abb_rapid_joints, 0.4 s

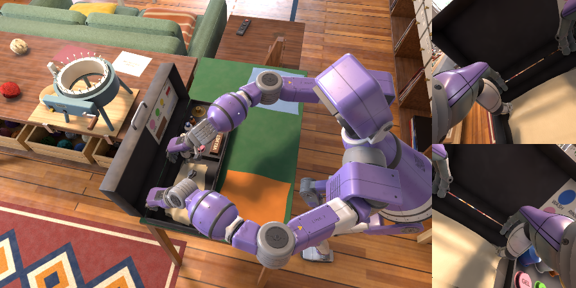R joints 128 2 -92 58 -120 70 -113, 701 60 74, 1 4 -100, 100 -7 1, 32, tips 15 24 124, 21 70 125, 4 70 125, -12 71 122. L joints -45 138 76 71 83 -50 32, 713 238 75, 1 -5 -100, -100 7 -1, 32, tips 15 -23 124, 21 -70 125, 4 -70 125, -12 -70 121. Torso joints 270. Base. Camera 417 606 1096, 13 -53 -84, -98 -18 -4
T_ROB_R: MoveAbsJ [128.2,2.2,-92.1,57.7,-120.0,70.0,-113.4], vmax, fine, tool0;
T_ROB_R: g_MoveTo 31.5;
T_ROB_R: Set_thumb [15.2,23.7,124.0];
T_ROB_R: Set_index [21.4,70.3,125.5];
T_ROB_R: Set_middle [4.0,70.0,125.5];
T_ROB_R: Set_ring [-12.3,70.6,122.0];
T_ROB_L: MoveAbsJ [-45.0,138.1,76.1,71.3,82.6,-50.1,31.9], vmax, fine, tool0;
T_ROB_L: g_MoveTo 31.9;
T_ROB_L: Set_thumb [15.3,-23.2,124.4];
T_ROB_L: Set_index [21.2,-69.9,125.3];
T_ROB_L: Set_middle [3.7,-70.3,125.1];
T_ROB_L: Set_ring [-12.5,-70.3,121.3];
Set_torso [270.0];
Set_base [0.0,0.0,0.0];

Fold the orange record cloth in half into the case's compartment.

T_ROB_R: MoveAbsJ [131.1,5.6,-91.3,67.8,-119.4,75.3,-108.6], vmax, fine, tool0;
T_ROB_R: g_MoveTo 31.8;
T_ROB_R: Set_thumb [15.1,23.8,124.0];
T_ROB_R: Set_index [21.2,70.4,125.1];
T_ROB_R: Set_middle [4.0,70.0,125.7];
T_ROB_R: Set_ring [-12.3,70.7,122.0];
T_ROB_L: MoveAbsJ [-40.5,133.0,75.3,80.7,81.3,-53.4,36.1], vmax, fine, tool0;
T_ROB_L: Set_thumb [15.3,-23.1,124.3];
T_ROB_L: Set_index [21.3,-70.1,125.5];
T_ROB_L: Set_middle [3.8,-71.0,125.3];
T_ROB_L: Set_ring [-12.4,-70.0,121.2];
Set_base [-0.2,-0.2,0.0];
